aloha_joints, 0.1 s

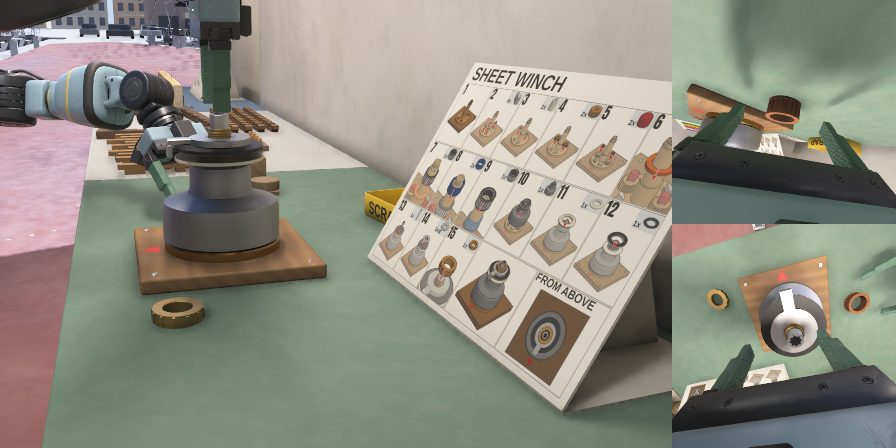R joints 140 9 -87 65 -76 102 -122, 576 -33 1020, 0 0 -100, -1 100 0, 88. L joints 93 57 -62 105 91 -54 -21, 579 206 846, 35 -61 -71, 86 50 -1, 105. Torso joints 321. Base. Camera 459 -929 1110, 29 92 -27, 96 -29 1
[1.626, 1.002, -1.079, 1.825, 1.588, -0.939, -0.371, 0.96, 2.451, 0.155, -1.521, 1.141, -1.326, 1.781, -2.128, 0.80, 0.321, 0.000, 0.000, 0.000]

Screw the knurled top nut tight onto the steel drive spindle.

[1.627, 1.002, -1.079, 1.826, 1.588, -0.939, -0.371, 0.96, 2.454, 0.307, -1.501, 1.328, -1.312, 1.796, -2.113, 0.80, 0.321, 0.000, 0.000, 0.000]
